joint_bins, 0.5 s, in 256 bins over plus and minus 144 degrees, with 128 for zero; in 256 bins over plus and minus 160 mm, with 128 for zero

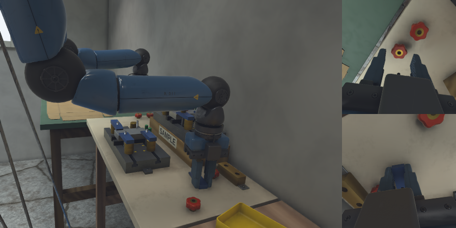R joints 6 7 84 0 -91 95, 479 -259 727, 0 0 -100, -98 19 0, 22. L joints 13 15 81 0 -95 12, 515 319 762, 0 0 -100, 42 -91 -1, 48. Torso joints 671. Base. Camera 141 -702 1046, 45 85 -27, 89 -45 8

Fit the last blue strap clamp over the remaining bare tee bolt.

128 128 138 128 119 127 0 128 128 128 128 128 128 130 128 128 128 128
